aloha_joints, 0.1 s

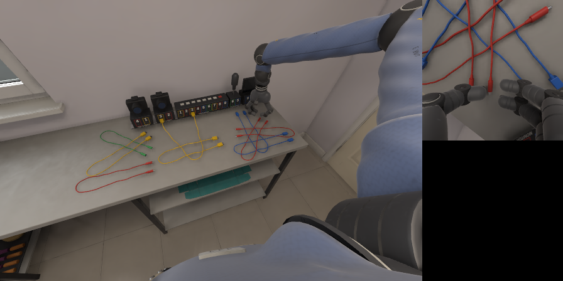R joints 107 53 -129 90 -70 5 85, 775 -554 55, -3 -13 -99, 77 63 -10, 20, tips 0 -22 158, 15 21 160, -15 20 160. Torso joints 757. Base. Head -19 49. Camera 130 -34 710, 62 -21 -76, -32 -95 0
[1.869, 0.921, -2.251, 1.568, -1.230, 0.084, 1.488, 0.13, 0.000, -0.022, 0.158, 0.015, 0.021, 0.160, -0.015, 0.020, 0.160, 0.757, 0.000, 0.000, 0.000, -0.325, 0.851]

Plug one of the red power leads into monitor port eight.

[1.868, 0.921, -2.268, 1.557, -1.220, 0.084, 1.497, 0.13, 0.000, -0.022, 0.158, 0.015, 0.021, 0.160, -0.015, 0.020, 0.160, 0.757, 0.000, 0.000, 0.000, -0.325, 0.851]
